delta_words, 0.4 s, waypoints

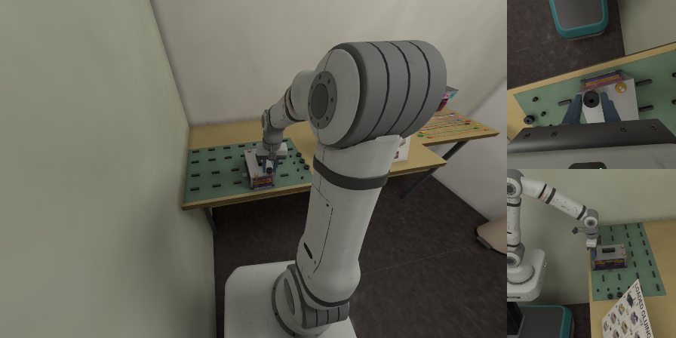R 66 502 489, 0 100 0, -100 0 -2, 32. Camera 1456, 0 72 70, 100 0 0

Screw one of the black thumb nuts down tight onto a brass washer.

R right 0 close 17
